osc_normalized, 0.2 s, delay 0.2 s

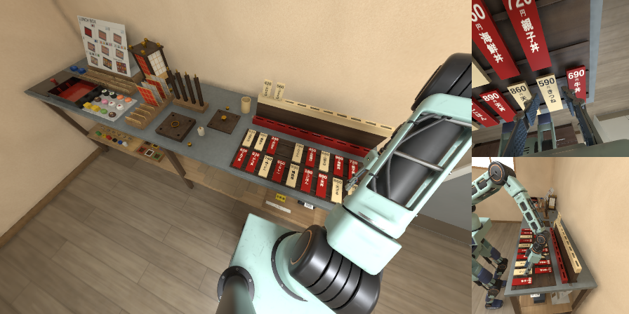R 418 -241 52, -35 0 -94, 0 -100 0, 55. Base. Camera -16 161 718, 49 20 -85, 38 -92 0

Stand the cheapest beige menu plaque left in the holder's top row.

[0.001, 0.000, -0.006, 0.000, 0.000, 0.000, 0.20, 0.000, 0.000, 0.000]
